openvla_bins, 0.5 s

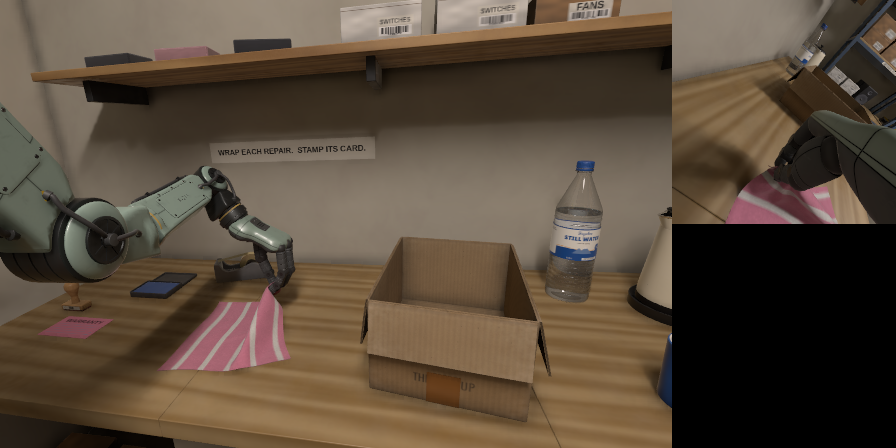R -138 131 798, 8 96 27, 98 -3 -17, 0, tips 19 48 149, 25 65 151, 5 61 150, -16 59 146. Camera 417, -5 -96 -28

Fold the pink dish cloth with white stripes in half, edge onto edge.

72 117 131 126 131 115 0 128 128 128 128 128 128 128 128 128 128 128 128
